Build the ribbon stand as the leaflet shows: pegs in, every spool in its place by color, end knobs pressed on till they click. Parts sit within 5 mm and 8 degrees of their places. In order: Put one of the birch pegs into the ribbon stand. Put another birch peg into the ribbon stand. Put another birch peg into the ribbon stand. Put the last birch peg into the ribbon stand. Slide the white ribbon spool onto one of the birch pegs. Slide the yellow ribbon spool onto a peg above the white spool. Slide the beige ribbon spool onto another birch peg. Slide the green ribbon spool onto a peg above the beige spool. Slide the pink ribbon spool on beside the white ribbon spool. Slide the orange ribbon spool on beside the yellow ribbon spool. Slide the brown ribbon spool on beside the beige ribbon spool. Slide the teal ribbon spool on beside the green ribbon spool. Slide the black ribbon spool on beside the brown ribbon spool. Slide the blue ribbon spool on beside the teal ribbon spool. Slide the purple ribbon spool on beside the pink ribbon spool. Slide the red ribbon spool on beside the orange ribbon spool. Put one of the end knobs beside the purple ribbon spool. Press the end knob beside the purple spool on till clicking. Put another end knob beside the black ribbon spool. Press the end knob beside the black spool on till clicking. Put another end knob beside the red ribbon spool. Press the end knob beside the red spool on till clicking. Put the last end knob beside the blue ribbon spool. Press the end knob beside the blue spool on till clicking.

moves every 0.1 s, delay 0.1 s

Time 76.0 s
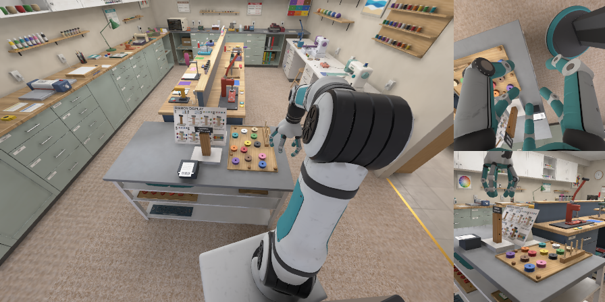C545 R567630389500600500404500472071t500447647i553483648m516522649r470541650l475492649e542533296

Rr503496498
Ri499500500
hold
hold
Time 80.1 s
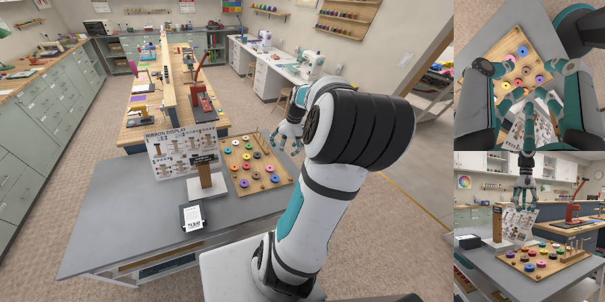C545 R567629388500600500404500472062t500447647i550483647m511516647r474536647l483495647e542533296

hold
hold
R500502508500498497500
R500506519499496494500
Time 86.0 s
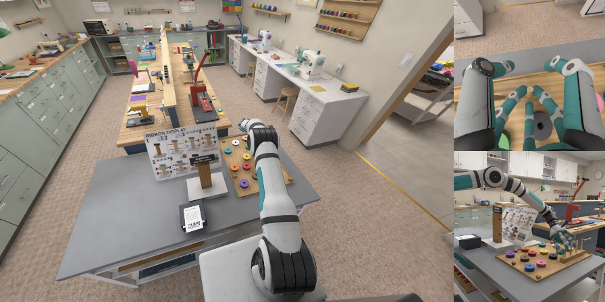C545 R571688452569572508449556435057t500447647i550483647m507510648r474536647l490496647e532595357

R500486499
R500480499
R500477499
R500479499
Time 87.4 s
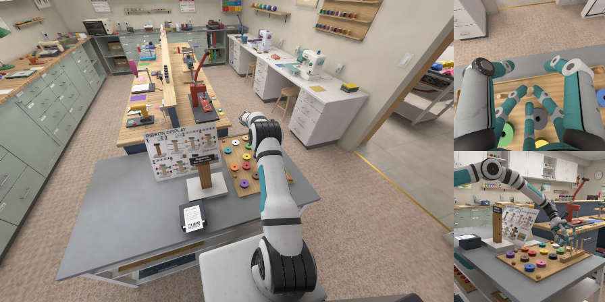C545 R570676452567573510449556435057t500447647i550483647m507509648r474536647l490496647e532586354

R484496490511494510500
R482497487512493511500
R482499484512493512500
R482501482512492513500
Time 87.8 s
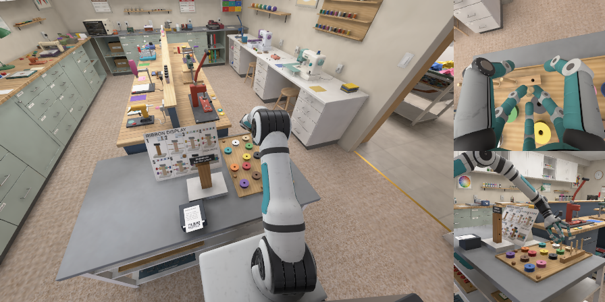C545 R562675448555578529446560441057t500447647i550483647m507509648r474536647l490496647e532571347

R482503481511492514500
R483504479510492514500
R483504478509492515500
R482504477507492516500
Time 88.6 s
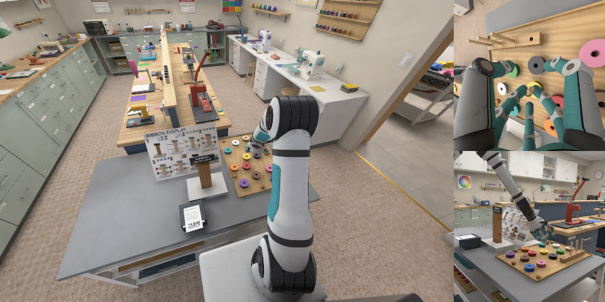C545 R547678433514582555437550441057t500447647i550483647m507509648r474536647l490496647e537551330

R495502491501497506500
R495502491501497506500
R493502489500496507500
R490502484499495510500
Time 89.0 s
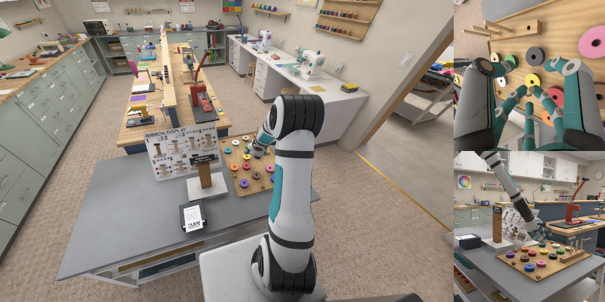C545 R543679429503582557435544438057t500447647i550483647m507509648r474536647l490496647e538550328

R487501480498494513500
R485500477496492515500
R485499475495492516500
R485496475494492516500
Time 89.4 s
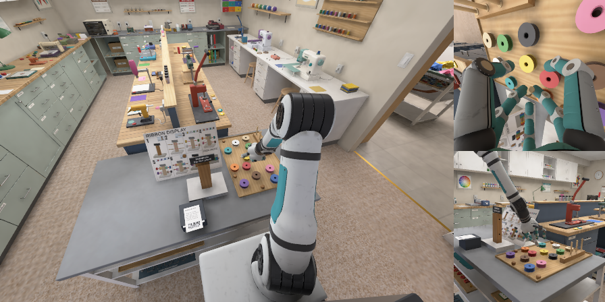C545 R537680421481583553434529430057t500447647i550483647m507509648r474536647l490496647e541548325

R485494475493491515500
R485493476492491515500
R486491476492491515500
R487489476491491515500
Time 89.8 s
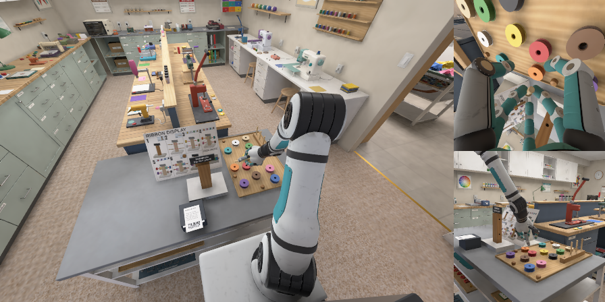C545 R529677409456581540439506421057t500447647i550483647m507509648r474536647l490496647e545546323

R487487476490491515500
R487486476490491514500
R488486476491491513500
R489486477491491513500
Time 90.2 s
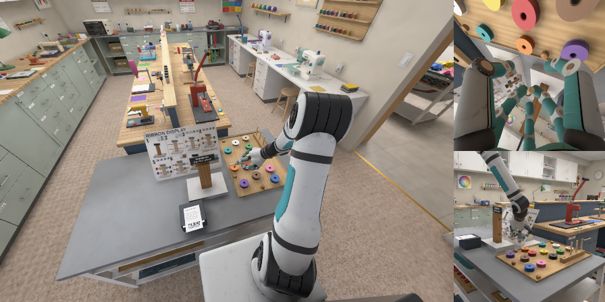C545 R522672398436574522451483414057t500447647i550483647m507509648r474536647l490496647e547546322

R490486478490492512500
R493488483492494510500
R496492489495496507500
R498496494498497504500
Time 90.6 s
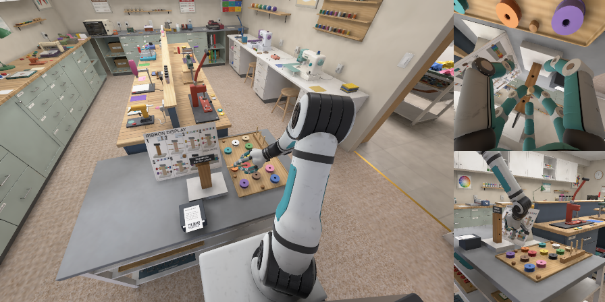C545 R518666389424564506464465413057t500447647i550483647m507509648r474536647l490496647e549547323

R499497497
R499498498499499501500
hold
R500499499500500500500
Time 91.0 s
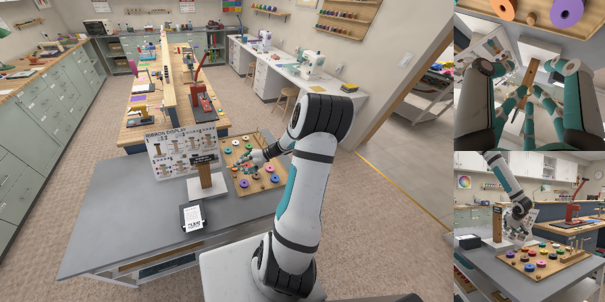C545 R518665388422562503467463413057t500447647i550483647m507509648r474536647l490496647e550548324

hold
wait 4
R500500499
hold
hold
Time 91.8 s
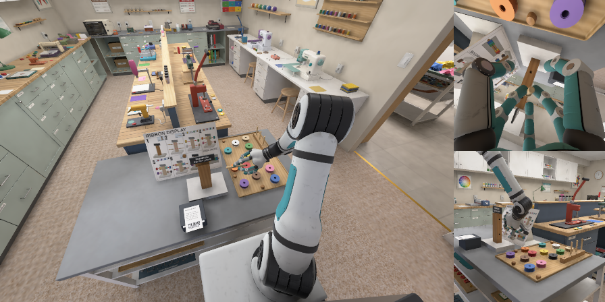C545 R518666388422562503467463413057t500447647i550483647m507509648r474536647l490496647e550548324

R495505502
R489514505501499499500
R481527505501498498500
R475535503501497498500
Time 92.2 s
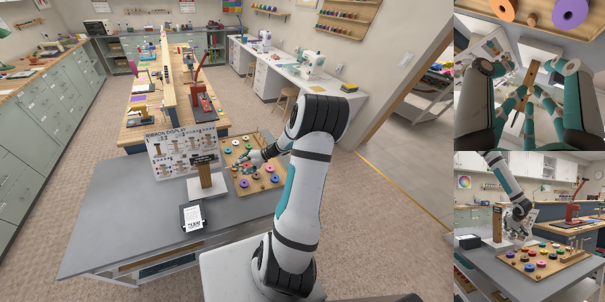C545 R515669389422563503467463413057t500447647i550483647m507509648r474536647l490496647e549549326

R471536500501497498500
R470530497501497498500
R475517496
R481506496501500499500
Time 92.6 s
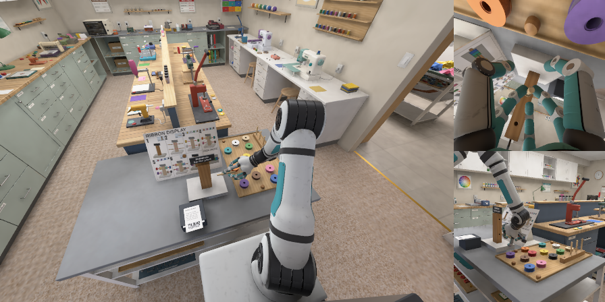C545 R503684390424565499471465411057t500447647i550483647m507509648r474536647l490496647e544557336

R485501495
R487500495
R488499496
R486499496
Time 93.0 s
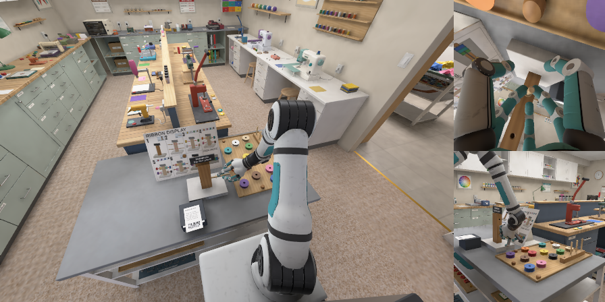C545 R496686388425566500470466411057t500447647i550483647m507509648r474536647l490496647e540557336

R486499495
R488499495
R493499497
hold
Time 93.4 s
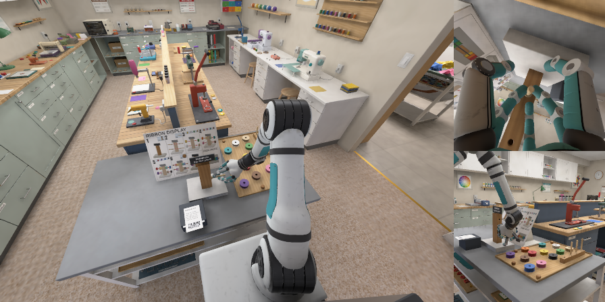C545 R490686387425566500470466411056t500447647i550483647m507509648r474536647l490496647e537556336

Rm501501500l497500501
Rl495501503
Rm502502500l494501503
Rm501502500l497501501
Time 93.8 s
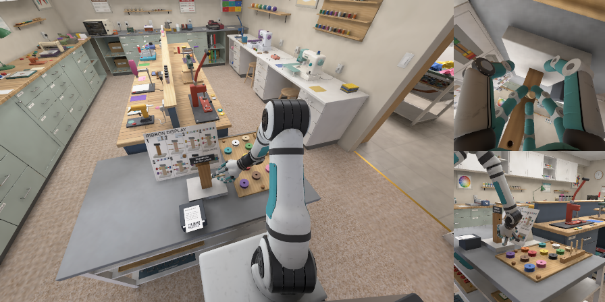C545 R489686387425566500470466411056t500447647i550483647m507508647r474536647l489497647e536556336

Rm501503500l497499500
Rm501503500l498498500
Rm502503500l498498500
Rl497498500
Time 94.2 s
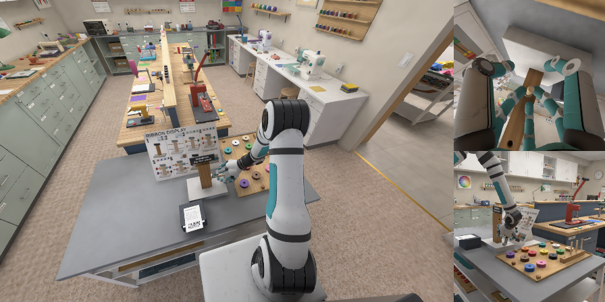C545 R489686387425566500470466411058t500447647i550483647m508511647r474536647l486496648e536556336

Rm502502500
Rm502502500l497499500
Rl497499500
hold
Rl499499499
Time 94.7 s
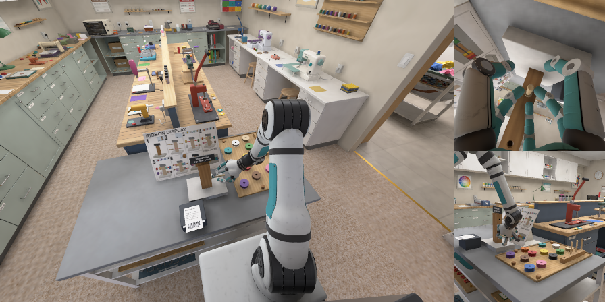C545 R489686387425566500470466411061t500447647i550483647m510514647r474536647l483495648e536556336

Rm500501500l500500499
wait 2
R508495500
R517491500
R522489501502499499500
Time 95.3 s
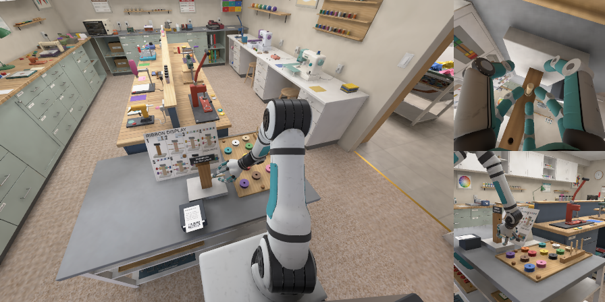C545 R491685387425566500470466411061t500447647i550483647m510515647r474536647l482494647e537556335

R524489504504498498500
R527490509508497497500
R529492514512495495500
R528493517514494493500
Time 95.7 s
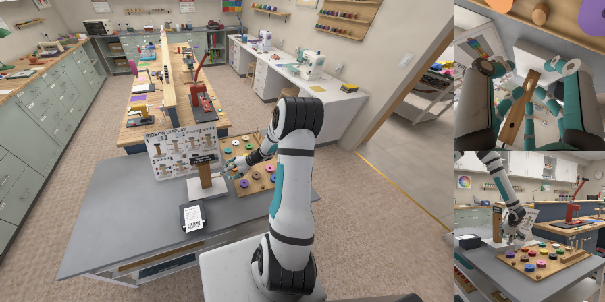C545 R502681390427568503473475407061t500447647i550483647m510515647r474536647l482494647e542553332

R526495519515494492500
R524498520515493492500
R524499521516493491500
R523499521516494491500
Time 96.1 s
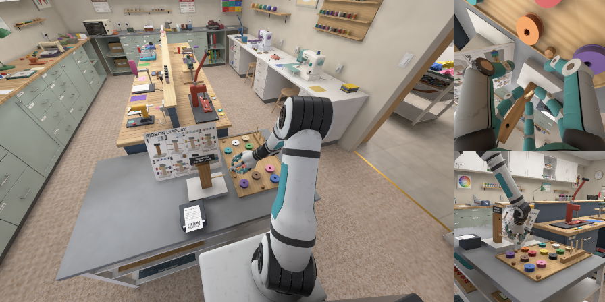C545 R514679399435575513481500402061t500447647i550483647m510515647r474536647l482494647e545552330

R522499521515494491500
R523499522515493491500
R523499522514493491500
R523498523514494490500
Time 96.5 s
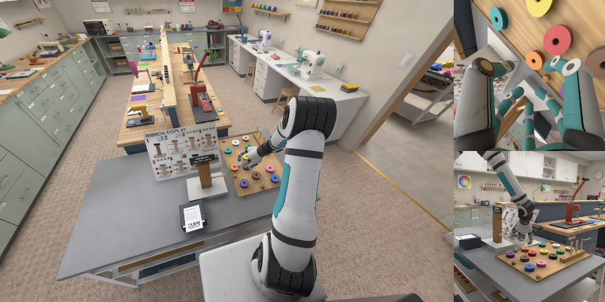C545 R524679409443579524493525403061t500447647i550483647m510515647r474536647l482494647e547552330

R522498523514493490500
R523497523514493490500
R524497523514493490500
R524496524514493489500
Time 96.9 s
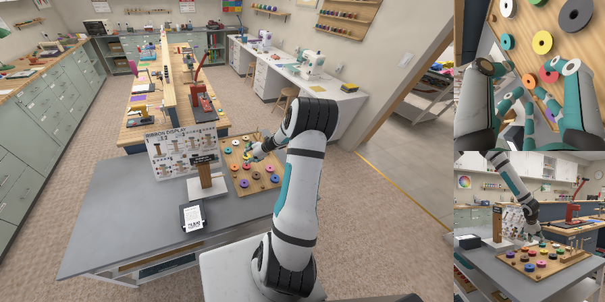C545 R533679419451580533507542409061t500447647i550483647m510515647r474536647l482494647e549553331

R523496524514493489500
R523495524513493489500
R524494524513493488500
R524494524513493488500
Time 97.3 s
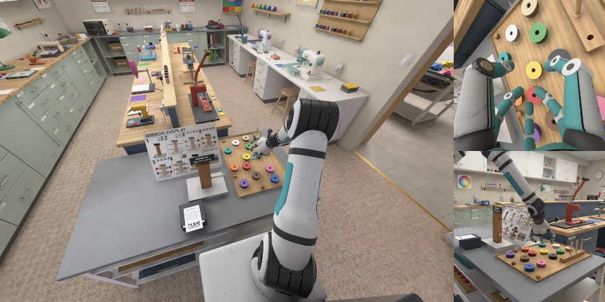C545 R544678430460580545524557421061t500447647i550483647m510515647r474536647l482494647e551555332

R524495524512493488500
R524495525511492487500
R524495526511492487500
R523497526511493487500
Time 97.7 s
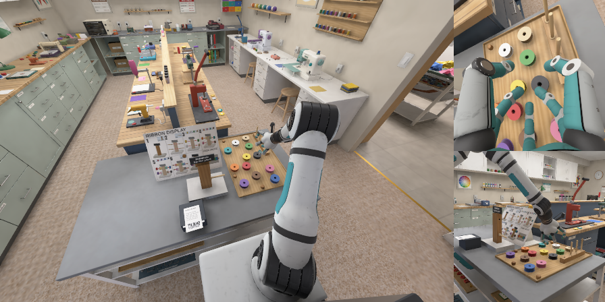C545 R556675443470577556547563438061t500447647i550483647m510515647r474536647l482494647e554558335

R522499525511493487500
R520504524510492487500
R517507523508493488500
R512507517506495491500
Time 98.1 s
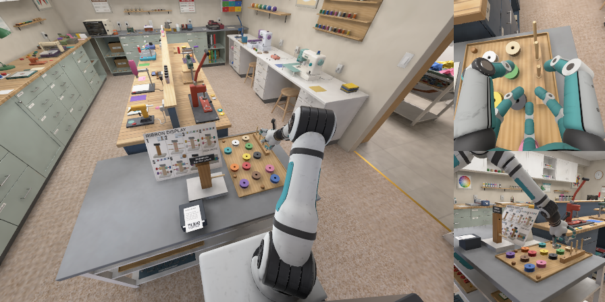C545 R566677455477574564566560454061t500447647i550483647m510515647r474536647l482494647e556564339

R507505510504497494500
R503503505503498496500
R501501502
hold
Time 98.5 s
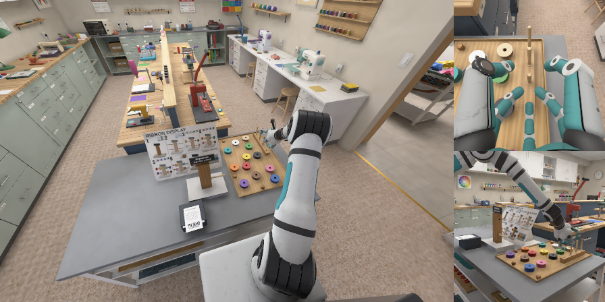C545 R568679459480572567573556461061t500447647i550483647m510515647r474536647l482494647e557569342

R500499499
hold
hold
R500499499
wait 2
R498504504
R497510509
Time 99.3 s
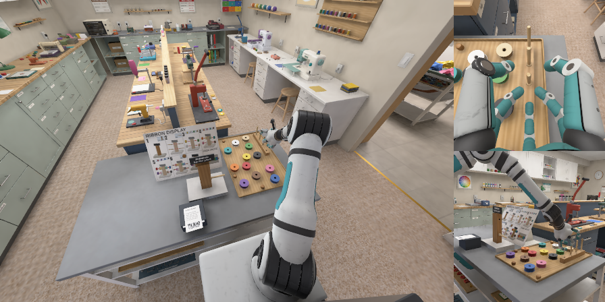C545 R569679459480572567573556461061t500447647i550483647m510515647r474536647l482494647e558569342

R496514512
R495515513
R495512510
R497508507
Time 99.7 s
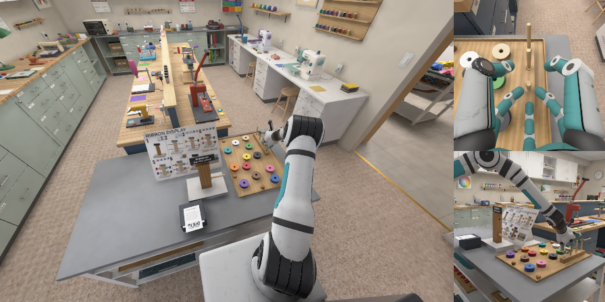C545 R567686465480572566573556461061t500447647i550483647m510515647r474536647l482494647e557576347

hold
R500500500
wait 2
R499499499m499497500l503501500
hold
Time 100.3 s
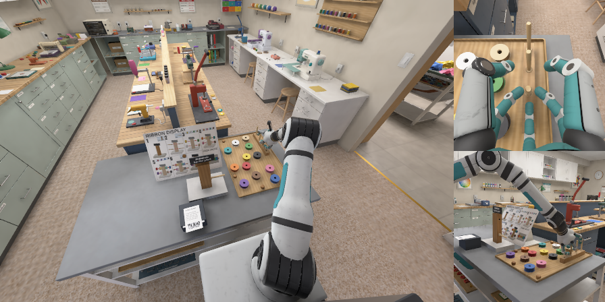C545 R566688467480572567573556461061t500447647i550483647m510515647r474536647l482494647e557579348

Rm498497500
R500499499m498498500l503501500
Rm498498500l503501500
Rm498498500l503501500
